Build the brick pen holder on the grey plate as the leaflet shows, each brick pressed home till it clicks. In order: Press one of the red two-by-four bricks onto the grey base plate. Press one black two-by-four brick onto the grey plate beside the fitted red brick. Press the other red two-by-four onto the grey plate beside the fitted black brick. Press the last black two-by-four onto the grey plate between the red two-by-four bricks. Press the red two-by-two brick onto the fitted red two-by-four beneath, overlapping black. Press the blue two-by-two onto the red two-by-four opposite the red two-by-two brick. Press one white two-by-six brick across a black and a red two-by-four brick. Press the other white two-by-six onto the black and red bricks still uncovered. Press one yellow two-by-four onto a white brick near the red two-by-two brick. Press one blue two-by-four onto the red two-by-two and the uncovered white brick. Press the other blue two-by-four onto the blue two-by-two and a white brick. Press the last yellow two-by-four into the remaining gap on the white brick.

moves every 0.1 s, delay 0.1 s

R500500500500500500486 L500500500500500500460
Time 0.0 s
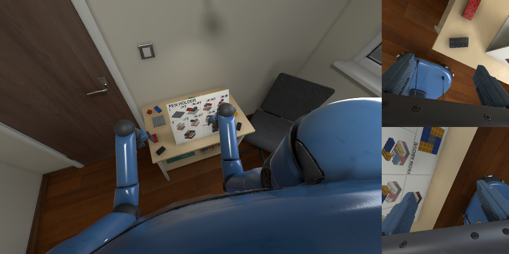C556 R540683367498598520577514437094e546651279 L437678337502599517580488558094e444648252

R501498500503500500500 L497498498502500502460
R503495501507501500500 L492494495504499505460
R508488502511502501500 L484488489507497508500
R514479503515504501500 L473481481511495509467
R521471508514506500500 L471480480510495509500
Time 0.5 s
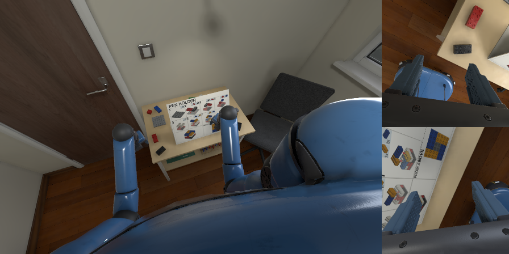C557 R543680367498595532575523438080e547651274 L432674333493597525580490560060e445649248

R528466514509508500500 L476484486507496509500
R528470517503507500500 L485492495504497507500
R523479517497506500500 L494498500
R515489512496504500500
R506496505
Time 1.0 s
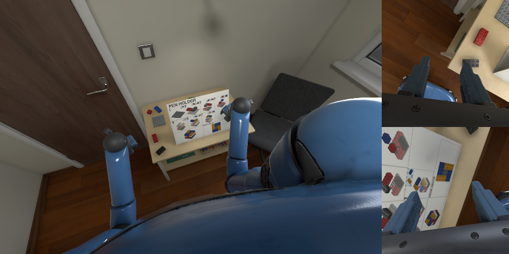C556 R556665375502592540567528431080e548651280 L423669329481592533577493563048e445651239

hold
hold
hold
hold
R500500501499500500500 B502500497
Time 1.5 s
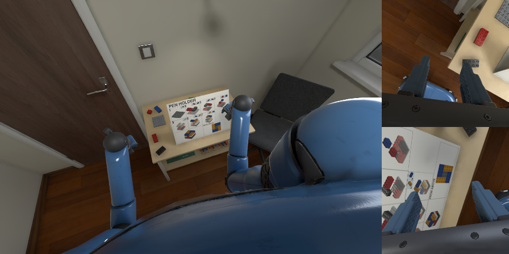C556 R556665376503592539567528431080e549650283 L423669329481592533577493563048e445651239

B508501489
B515503478
B522504469
B527505461
B531505455
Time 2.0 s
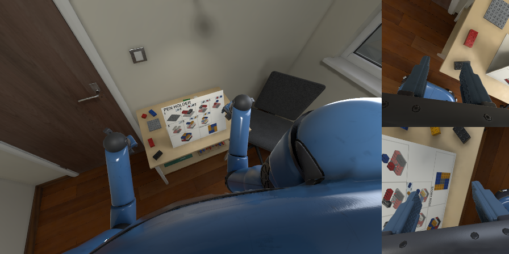C556 R556664376503592539567527431080e548650284 L423669329481592533577493563048e445651238

B534505450
B535505449
B534505450
B531504454
B527504460
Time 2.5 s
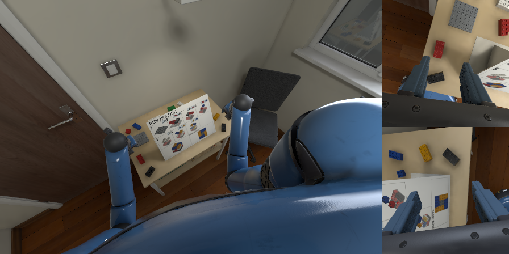C557 R556665375503592538567527430080e549650282 L423669329481593533577493563048e446651236

B521504468
R501499498 B515503478
B508501488
hold
hold
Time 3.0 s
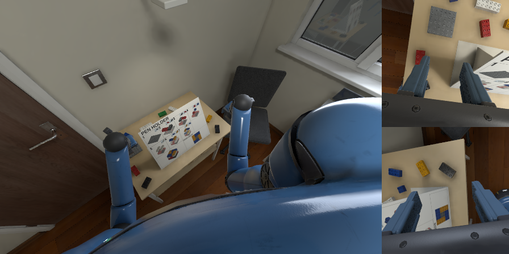C557 R557665375503592538567527430080e549650283 L423669328481593533577493563048e445651238

hold
hold
hold
hold
R500501500 L500501500
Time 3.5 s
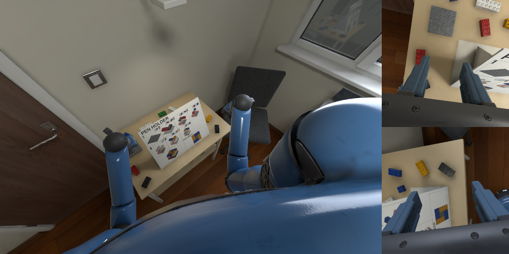C556 R556665375503592538567527430080e549650283 L423669329481593533577493563048e445651239

R500505499e500506500 L500505499e500506500
R501511499e500512500 L500511499e500512501
R500517500e500518501 L500517500e500518501
R500521501e500520500 L500521501e500520500
R500526501e500521497 L500526500e500521498
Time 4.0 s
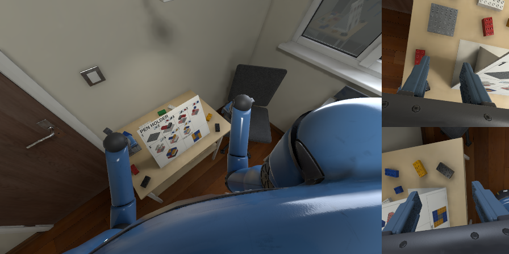C556 R556665375503592538567527430080e548649284 L423669329481593533577493563048e445650239

R500524500e500521498 L500524500e500520498
R500520499e500520499 L500520500e500520500
R500519499e500520500 L500519499e500520500
R500520499e500520500 L500520499e500520500
R500521500e500520500 L500520500e500520500
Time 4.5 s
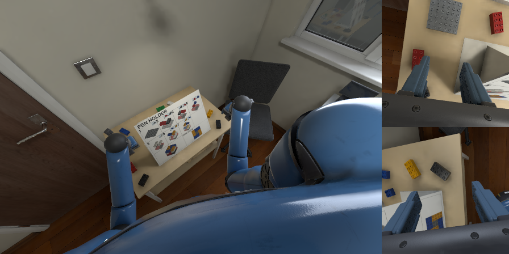C556 R556667375503592538567527430080e548649283 L423671329481593533577493563048e445650238

R500519500e500520500 L500519500e500520501
R500519500e500520501 L500519500e500520501
R500519500e500520501 L500519500e500520500
R500519500e500520500 L500519500e500520500
R500519500e500520500 L500519500e500520500
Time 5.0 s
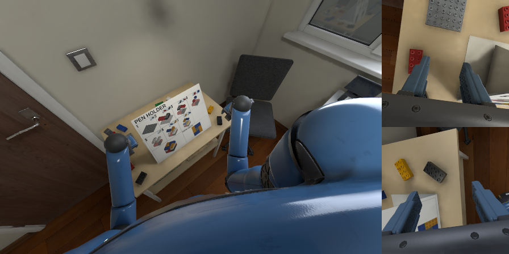C556 R556667375503592538567527430080e549649283 L423671329481593533577493563048e445650238

R500519500e500520500 L500519500e500520500
R500520500e500520500 L500520500e500520500
R500520500e500520500 L500520500e500520500
R500518499e500520501 L500518500e500520501
R500514499e500520503 L500514500e500520503
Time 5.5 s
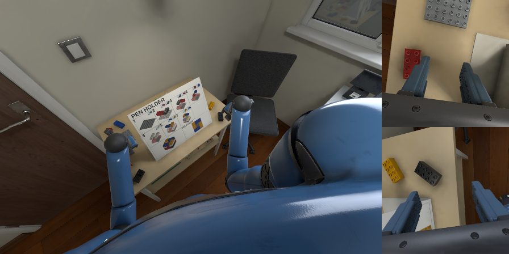C556 R556667375503592538567527430080e549649283 L423671329481593533577493563048e445650238

R500508500e500514503 L500508499e500514502
L500503499
R500500500
hold
hold
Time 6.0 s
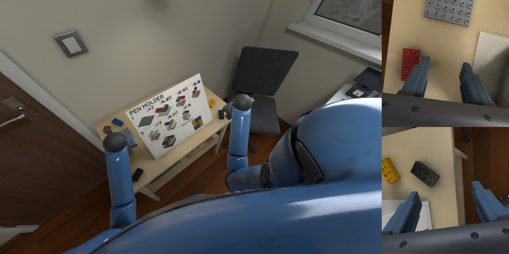C556 R556665375503592538567527430080e549650284 L423669329481593533577493563048e445651239

hold
L495501496503500503500
L488503490507499507500
L476506477508496511500
L468509469508494513500
L475511476507497511500
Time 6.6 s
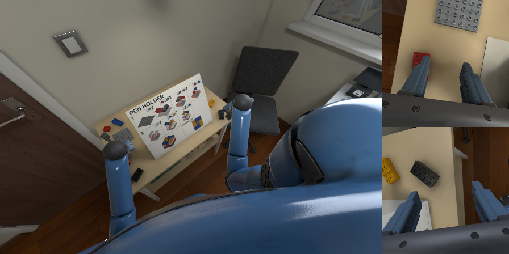C557 R556665375503592538567527430080e549650283 L417670323472587539576495565048e446652228

L487512487505500508500
L495508495502501505500
hold
L501500501
hold
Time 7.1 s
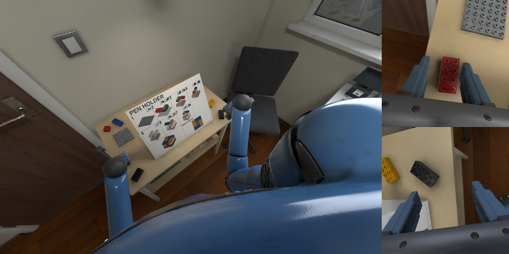C556 R556665375503592538567527430080e549650283 L410675316460580545575500566048e449651215

L501501500500499500500
L504504502500498500500
L508509505500497500500
L506515504
L502518501
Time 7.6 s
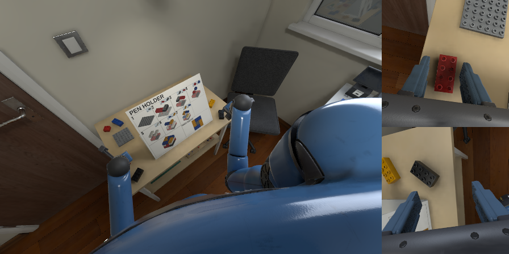C556 R556665375503592538567527430080e549650283 L412677318459580544573500568048e448651216

L500512499
hold
hold
L500500500500500500460
L500500500500500500460
L500500500500500500460
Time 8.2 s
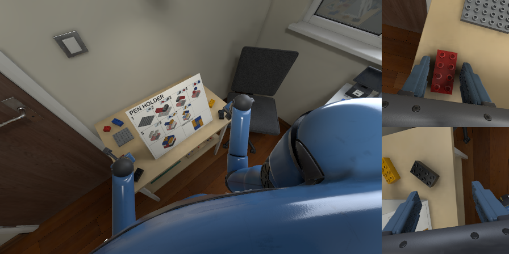C556 R556665375503592538567527430080e549650283 L413682318459580544573500569048e448651215

L500500500500500500460
L500500500500500500469
hold
L500498500
L500488500
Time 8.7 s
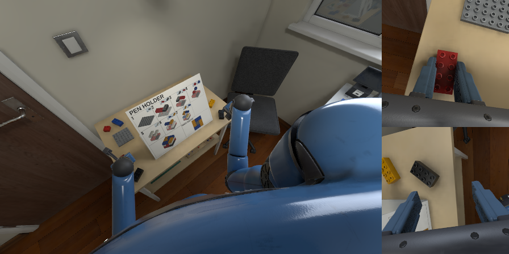C556 R556665375503592538567527430080e549650283 L413682318458580544573500569030e448651215

L499477502
L492471513502499500500
L485470525503499500500
L480478535502499500500
L477488540
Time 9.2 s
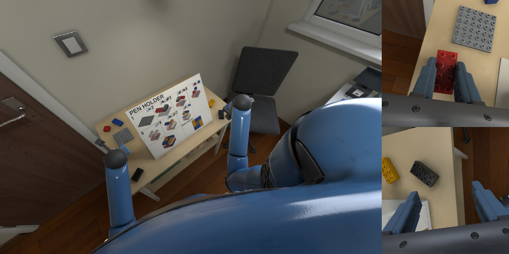C556 R556665375503592538567527430080e548650284 L408669326458579545572498569030e447652224

L476498542500500500500
L476505542498501499500
L478510541497503499500
L480513537496504499500
L487512526499505500500
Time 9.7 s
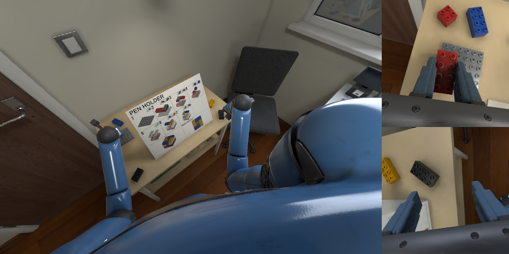C556 R556665375503592538567527430080e549650283 L395670348460581543574500568030e441649248

L493509513502505501500
L498508504
L500506500
L501504500
hold
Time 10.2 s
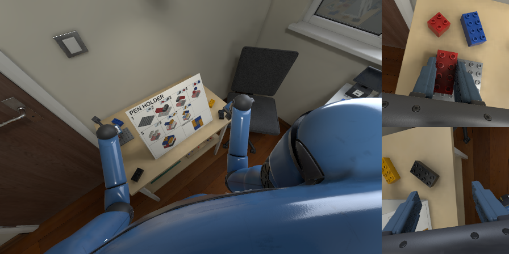C556 R556665375503592538567527430080e549650284 L392675354462580546577500564030e438647253

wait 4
L500499499
hold
L500500499
hold
hold
hold
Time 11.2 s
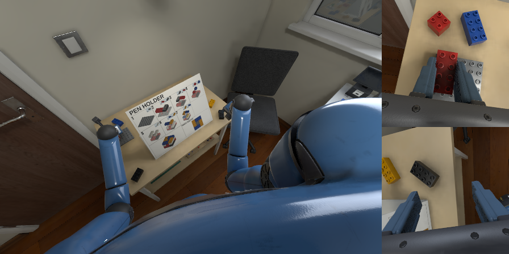C556 R556665375503592538567527430080e549650283 L393675354462580546577500564030e438647252

L499504500
L497508500500501500500
L498508499
L499506499
L500505500
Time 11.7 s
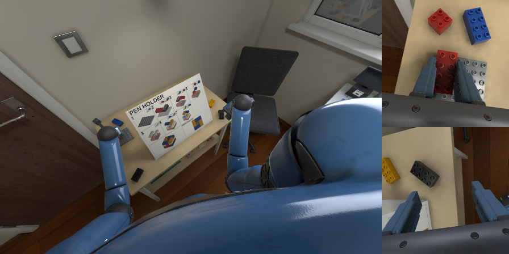C556 R556665375503592538567527430080e549650283 L392678353462580546578500563030e438647252

L500505500
L500509500
L500515500499500499500
L500516500498500498500
L500516500497500498500
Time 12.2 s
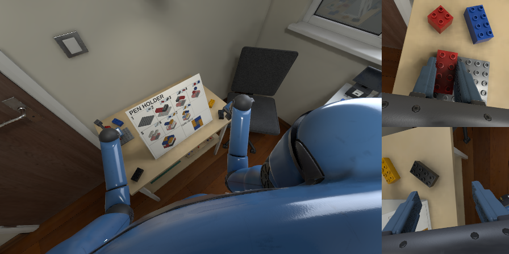C556 R556665376503592539567527431080e548650284 L391680354462580547578500563030e438648252

L500517499
hold
hold
L500508499499500499500
L500501499500500500511
L500499499
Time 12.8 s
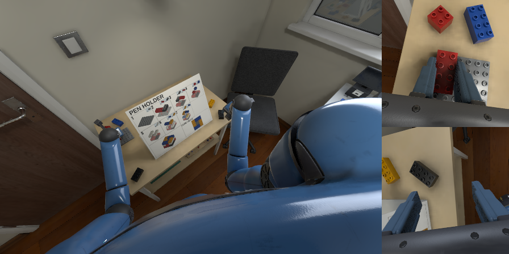C556 R556665375503592538567527430080e548650284 L391680354462580547577500563030e438647252

hold
hold
R500499499500503501500 L501497500
R500500500501520508500 L500488500
R500500501501537516500 L500478497501500500539
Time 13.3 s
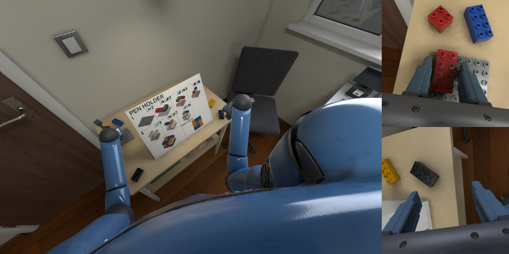C556 R556665375503592538562528427080e548650284 L392679353462580547578500563041e438648251

R500500500501545519500 L500473484503499501500
R500500499502546519500 L501474469505498502500
R500500499502546519500 L502481457505497502500
R500499499502546520500 L502488452505496502500
R500499500501546520500 L501494451504496501500
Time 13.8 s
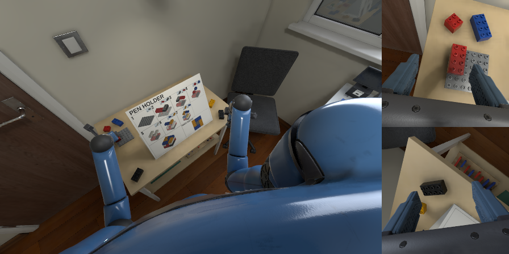C556 R556665375503592539475538411080e548650283 L392667339458575551575497566080e441650241

R500500500501547520500 L501498451503496501500
R500500500501547519500 L502500451502495501500
R500500500501546519500 L502502449501495501500
R500500500502546520500 L502502449500495500500
R500500500502547520500 L502501450500494500500
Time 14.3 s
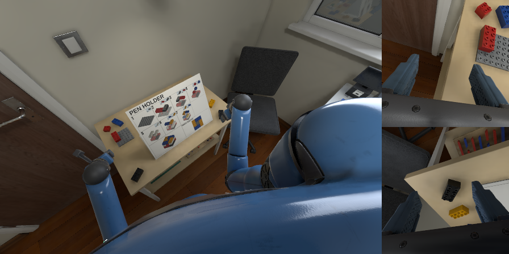C556 R556665375503592538407516468080e549650284 L394666311453572551570495572080e451651215

R500500500501547519500 L501501450499493500500
R500500500501546519500 L501502452498493500500
R500500500502546520500 L501502460498494499500
R500500500502546520500 L501501471499495499500
R500500500501546519500 L501501485499497500500
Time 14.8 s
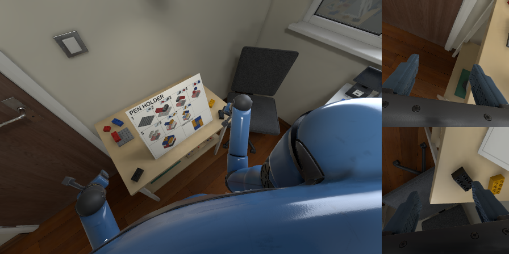C556 R556665375502592539417480553080e549650283 L394667287448573544561496579080e464646196

R500500500501547519500 L500501495
R500500500502547519500 L499500500
R500500500502543519500
R498500499500526516500
R497500499499508512500
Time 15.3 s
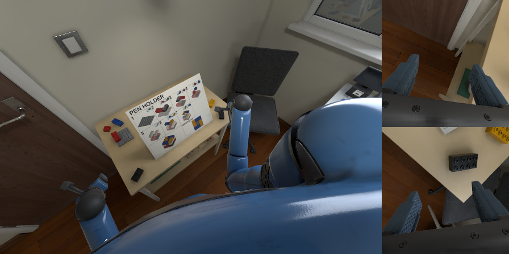C557 R556665375502592538492462592080e549650283 L394667284447574542560497580080e467644194

R495501503499499513500
R494502507498497515500
R495504515496496516500
R495506521495496516500
R495505524494496516500
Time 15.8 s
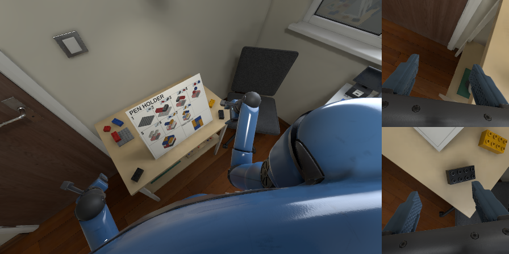C556 R553666380476591533501466594080e552649289 L394667284447574542560497580080e466644194

R495504525492496516500
R496504522491497515500
R495505518492497515500
R495505514492498515500
R495505510491498514500
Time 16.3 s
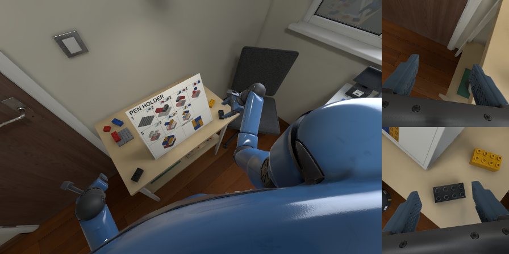C557 R551669391448584517503481598080e559641306 L394667284447574542560497580080e466644194

R495505506490499514500
R495506503490499513500
R496508502493499510500
R497509501495500507500
hold
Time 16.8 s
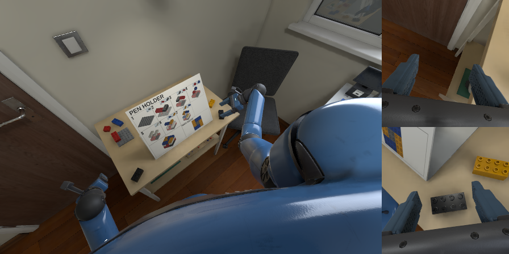C557 R548673394430571503503498600080e564634316 L394667284447574542560497580080e466644194

hold
R500500500500500500500
hold
hold
R500506500501499500500
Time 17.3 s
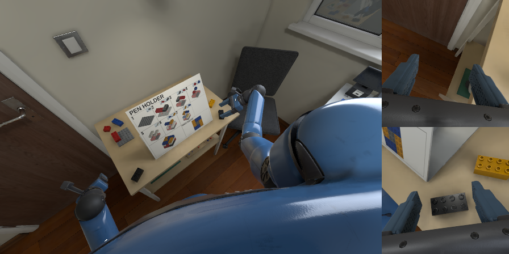C556 R548674394428570502503500600080e564633317 L394667284447574542560497580080e466644194

R500513500
R500517500500499500500
R500515500
R500509500
R500503500
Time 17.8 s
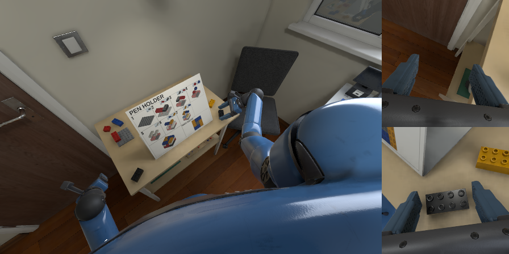C556 R548681394428569501502500600080e565633318 L394667284447574542560497580080e466644194

hold
R500499500500500500460
R500500500500500500460
R500500500500500500460
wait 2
R500500499500500500460
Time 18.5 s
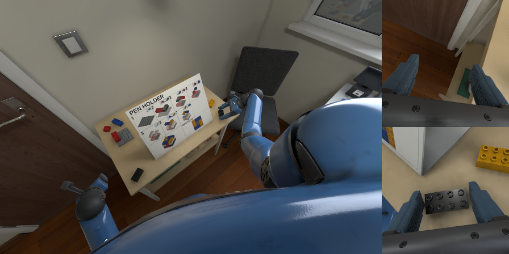C556 R548681394428569501502500600064e565633318 L394667284447574542560497580080e466644194

R500500499500500500490
R500500500500500500490
R500500500500500500490
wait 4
R500487499501500500500
R499477496503501500500
R495480484508502500500
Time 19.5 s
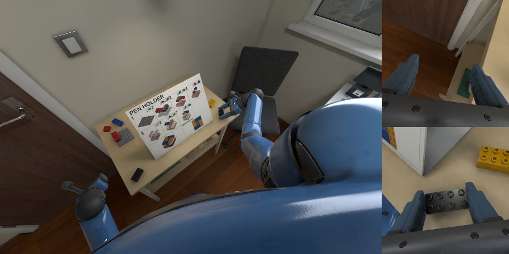C557 R548679394428570502502499600062e564633317 L394667284447574542560497580080e466644194

R491490470513503500500
R487495460515503501500
R483497454515503502500
R477493460515503504500
R470487470516503506500
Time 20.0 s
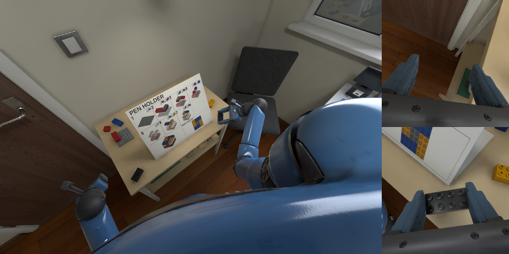C556 R543673378429567521507477597062e557647292 L394667284447574542560497580080e466644194

R466482479517501508500
R464478484517500509500
R464474486516500510500
R463471486516500511500
R463469484515500513500
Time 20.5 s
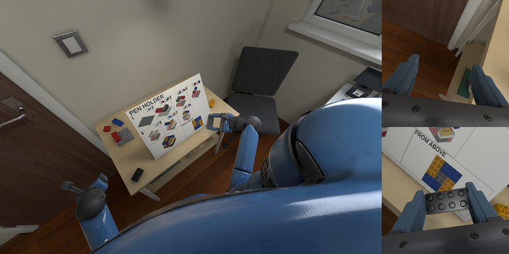C556 R525663366422546541515450585062e548652267 L394667284447574542560497580080e466644194

R462467483514500513500
R462465482514499514500
R462463480513499515500
R463463477510499516500
R463463475509498517500
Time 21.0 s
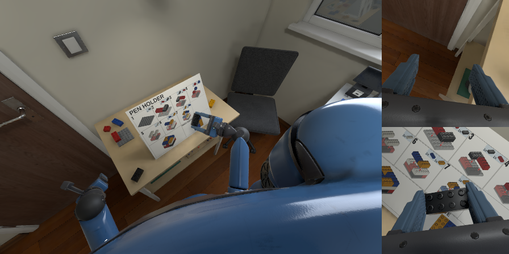C556 R504644357414514549530435570062e545650249 L394667284447574542560497580080e466644194

R464464473507497518500
R464465471504496518500
R464467471502496518500
R464469471499495518500
R464473471496495518500
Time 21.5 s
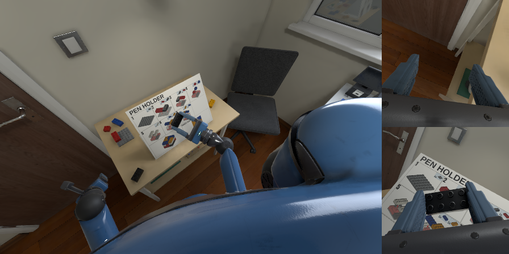C556 R483625342413480545547441565062e554648239 L394667284447574542560497580080e466644194

R463478473493495517500
R462486477489495514500
R460492482487495511500
R455501486487497506500
R450511489487499500500 L500500500
